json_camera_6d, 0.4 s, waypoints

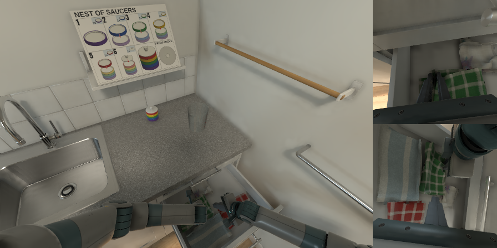R 157 431 880, -37 32 87, -36 -92 18, 0. L -12 473 942, -25 35 90, 87 -34 37, 14. Base. Head 10 42. Camera 1621, 0 -74 -67
{"right": {"position": [0.157, 0.431, 0.880], "rotation": [-0.855, 0.246, -0.456, -0.359, -0.916, 0.180], "gripper": 0.000}, "left": {"position": [-0.012, 0.473, 0.942], "rotation": [-0.434, -0.873, 0.221, 0.867, -0.338, 0.367], "gripper": 0.014}, "base": [0.000, 0.000, 0.000], "head": [0.173, 0.734]}

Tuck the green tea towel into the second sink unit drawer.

{"right": {"position": [0.157, 0.431, 0.880], "rotation": [-0.855, 0.246, -0.456, -0.359, -0.916, 0.180], "gripper": 0.000}, "left": {"position": [-0.016, 0.473, 0.940], "rotation": [-0.433, -0.874, 0.222, 0.867, -0.337, 0.367], "gripper": 0.021}, "base": [0.000, 0.000, 0.000], "head": [0.171, 0.734]}
